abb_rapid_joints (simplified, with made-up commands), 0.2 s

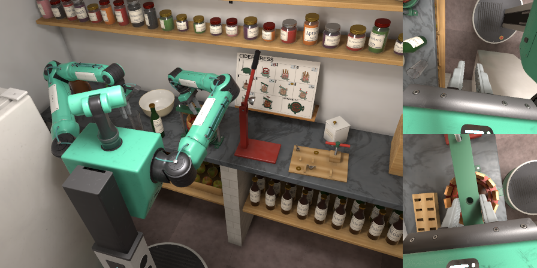R joints 107 13 -113 81 -78 97 -22, 628 -99 210, -5 -41 -91, -99 10 1, 36. L joints 115 35 -72 130 127 -99 4, 319 102 400, -1 -2 -100, -99 14 0, 21. Torso joints 707. Base. Camera -681 -702 1341, 67 31 -67, 32 -94 -11
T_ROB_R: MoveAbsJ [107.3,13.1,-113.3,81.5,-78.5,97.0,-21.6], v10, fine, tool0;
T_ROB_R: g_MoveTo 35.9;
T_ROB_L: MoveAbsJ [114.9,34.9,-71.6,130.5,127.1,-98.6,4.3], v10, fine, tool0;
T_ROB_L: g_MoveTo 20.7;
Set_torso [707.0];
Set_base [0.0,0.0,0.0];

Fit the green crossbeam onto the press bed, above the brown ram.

T_ROB_R: MoveAbsJ [106.9,12.9,-113.4,81.3,-78.6,96.9,-21.4], v20, fine, tool0;
T_ROB_R: g_MoveTo 25.7;
Set_base [0.0,-0.1,0.0];
